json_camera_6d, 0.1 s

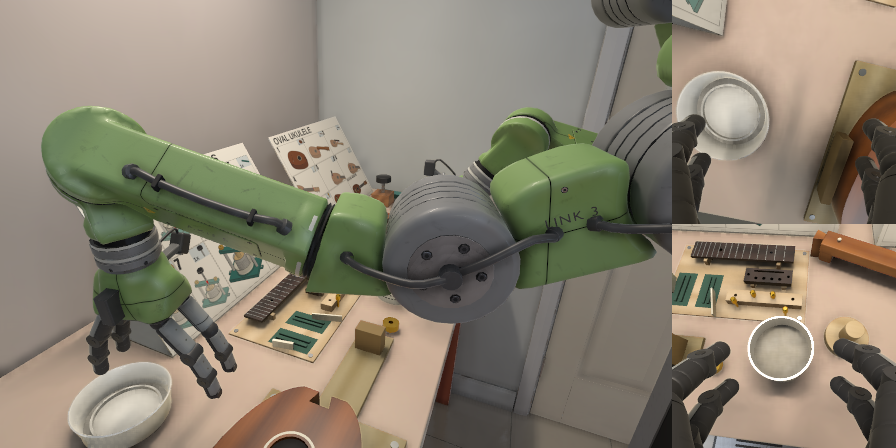R 154 34 718, -56 67 48, 31 -37 88, 87, tips 18 -53 148, 18 50 148, -18 50 148, -18 -50 148. L -205 167 452, 2 89 46, 97 9 -21, 126, tips 18 74 147, 18 -74 147, -18 -74 147, -18 74 147. Base. Camera 440, -1 -92 -40
{"right": {"position": [0.154, 0.034, 0.718], "rotation": [-0.768, -0.640, 0.001, 0.307, -0.367, 0.878], "gripper": 0.087, "thumb": [0.018, -0.053, 0.148], "index": [0.018, 0.050, 0.148], "middle": [-0.018, 0.050, 0.148], "ring": [-0.018, -0.050, 0.148]}, "left": {"position": [-0.205, 0.167, 0.452], "rotation": [0.231, -0.454, 0.861, 0.973, 0.094, -0.212], "gripper": 0.126, "thumb": [0.018, 0.074, 0.147], "index": [0.018, -0.074, 0.147], "middle": [-0.018, -0.074, 0.147], "ring": [-0.018, 0.074, 0.147]}, "base": [0.000, 0.000, 0.000]}

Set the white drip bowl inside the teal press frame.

{"right": {"position": [0.154, 0.037, 0.715], "rotation": [-0.672, -0.738, -0.059, 0.333, -0.372, 0.866], "gripper": 0.101, "thumb": [0.018, -0.059, 0.147], "index": [0.018, 0.058, 0.146], "middle": [-0.018, 0.058, 0.146], "ring": [-0.018, -0.058, 0.146]}, "left": {"position": [-0.251, 0.178, 0.469], "rotation": [0.342, -0.407, 0.847, 0.940, 0.141, -0.311], "gripper": 0.126, "thumb": [0.018, 0.074, 0.147], "index": [0.018, -0.074, 0.147], "middle": [-0.018, -0.074, 0.147], "ring": [-0.018, 0.074, 0.147]}, "base": [0.000, 0.000, 0.000]}
